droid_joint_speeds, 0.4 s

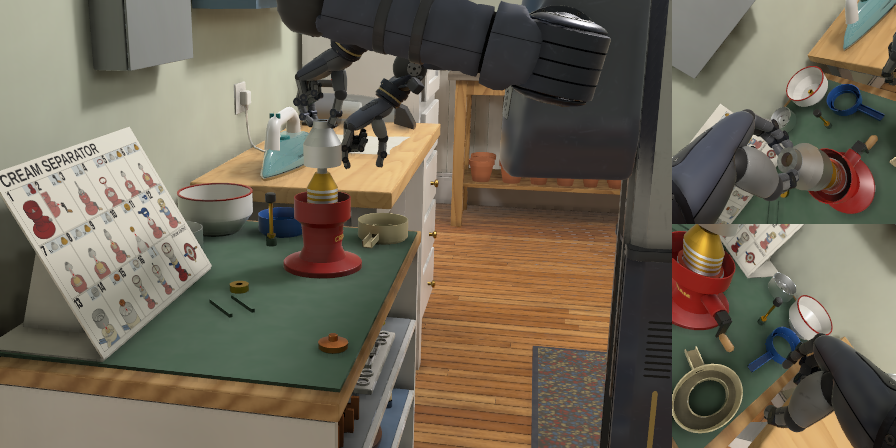R joints 49 100 -68 119 88 -33 -3, 426 -412 159, 0 0 -100, 92 39 0, 36, tips 15 12 124, 15 82 125, 7 44 75, -10 40 65, -22 39 59. L joints 103 -2 -92 99 64 -80 82, 463 -163 286, 2 2 -100, -93 38 -1, 25, tips 15 -27 124, 24 -68 125, 7 -67 125, -10 -43 56, -22 -42 51. Torso joints 709. Base. Camera 156 1319 517, 18 -95 -27, -98 -19 0

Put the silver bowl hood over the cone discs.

[0.00, 0.00, 0.00, 0.00, 0.00, 0.01, 0.00, 0.63, 0.000, 0.000, 0.000, 0.000, 0.000, 0.000, 0.000, 0.000, 0.000, 0.000, 0.000, 0.000, 0.000, 0.000, 0.000, -0.48, -0.02, -0.02, 0.02, -0.48, -0.12, 0.00, 0.89, 0.000, 0.000, 0.000, 0.000, 0.000, 0.000, 0.000, 0.000, 0.000, 0.000, 0.000, 0.000, 0.000, 0.000, 0.000, 0.002, 0.000, 0.000, 0.000]
